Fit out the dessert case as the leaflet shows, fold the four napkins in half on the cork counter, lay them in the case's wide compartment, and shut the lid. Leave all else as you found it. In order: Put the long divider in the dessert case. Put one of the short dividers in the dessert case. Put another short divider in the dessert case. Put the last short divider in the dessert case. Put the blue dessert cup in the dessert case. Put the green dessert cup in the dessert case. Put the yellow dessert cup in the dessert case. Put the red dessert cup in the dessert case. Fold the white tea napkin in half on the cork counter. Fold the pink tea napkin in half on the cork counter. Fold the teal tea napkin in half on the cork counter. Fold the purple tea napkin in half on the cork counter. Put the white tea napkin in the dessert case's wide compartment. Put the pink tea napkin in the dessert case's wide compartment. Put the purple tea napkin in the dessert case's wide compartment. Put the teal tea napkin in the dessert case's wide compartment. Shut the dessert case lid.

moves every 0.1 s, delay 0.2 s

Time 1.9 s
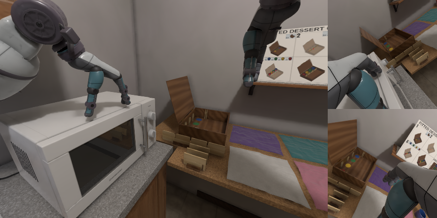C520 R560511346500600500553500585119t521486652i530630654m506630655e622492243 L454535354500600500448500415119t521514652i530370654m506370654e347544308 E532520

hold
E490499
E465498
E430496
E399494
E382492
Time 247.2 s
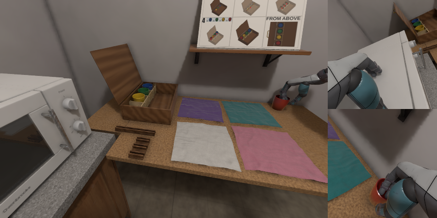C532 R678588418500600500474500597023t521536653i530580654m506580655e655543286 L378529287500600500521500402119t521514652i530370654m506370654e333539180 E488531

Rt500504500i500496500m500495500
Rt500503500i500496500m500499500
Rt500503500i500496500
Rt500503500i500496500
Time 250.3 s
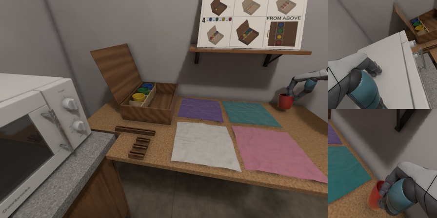C532 R678580412499600502474498597001t522551651i529572654m506573654e661542276 L378530287500600500521500402119t521514652i530370654m506370654e333539180 E488531

R490490464504499502500t502517494i500487495
R485491466503498502500
R479491470503497502500
R473492473503496502500
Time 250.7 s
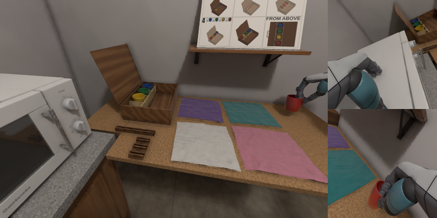C532 R675576395498600509473491596001t522551651i529572654m506573654e669541256 L377529287500600500521500402119t521514652i530370654m506370654e333539180 E488531

R470492475502496502500e506502472 Le499500500
R469493475502496502500
R469492476502496502500
R470493475502496501500
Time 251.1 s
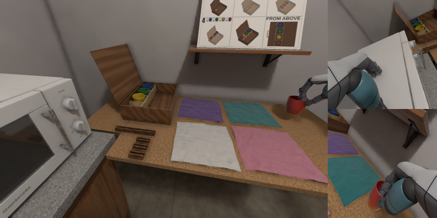C532 R666573385496599512470487595001t522551652i529572654m506573654e673541242 L378529287500600500521500402119t521514652i530370654m506370654e333539180 E488531

R470493475502496501500
R469493476502496501500
R469492476502496502500e502504480
R469493476501495502500
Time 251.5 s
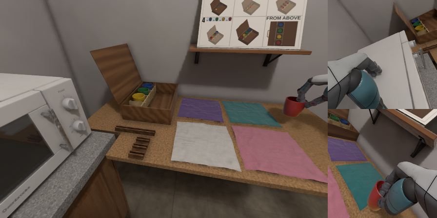C532 R652570374495599515465484592001t522551652i529572654m506573654e674540231 L378529287500600500521500402119t521514652i530370654m506370654e333538180 E488531

R469493479501495502500
R468495483501496501500
R465494490501496501500
R463496496501496501500
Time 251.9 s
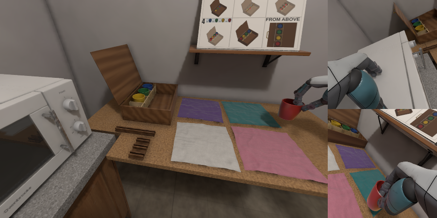C532 R641568365493598517460481590001t522551652i529572654m506573654e675542223 L377530288500600500521500402119t521514652i530370654m506370654e333539180 E488531

R462497500501496501500
R461497502500496501500
R461497503500496501500e499502518
R461497503500496501500
